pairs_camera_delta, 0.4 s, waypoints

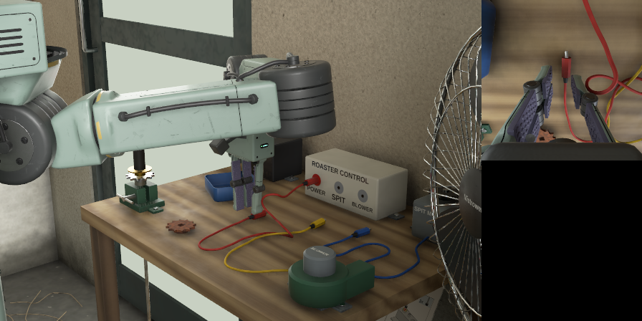R 18 78 1344, 2 95 31, 63 23 -74, 25. Base. Camera 520, -2 -95 -30

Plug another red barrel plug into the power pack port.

position x=+4 y=+14 z=+1 rotation rx=-0.1 ry=+0.0 rz=+0.0 | base forward=+0 left=+0 turn_left=+0.0
